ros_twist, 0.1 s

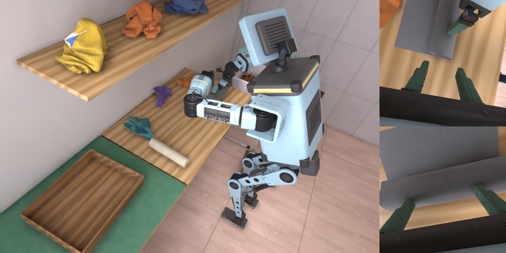R 492 -227 59, 21 1 -98, 7 -100 0, 109. L 490 -67 121, 3 -46 -89, -100 -7 0, 50. Base. Camera -97 1198 1149, 35 -63 -69, -82 -57 10

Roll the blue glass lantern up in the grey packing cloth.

right_twist: {linear: {x: 0.075, y: 0.008, z: 0.008}, angular: {x: 0.00, y: 0.00, z: 0.00}}
right_gripper: {position: 0.109}
left_twist: {linear: {x: 0.000, y: 0.000, z: 0.000}, angular: {x: 0.00, y: 0.00, z: 0.00}}
left_gripper: {position: 0.050}
cmd_vel: {linear: {x: 0.000, y: 0.000}, angular: {z: 0.00}}
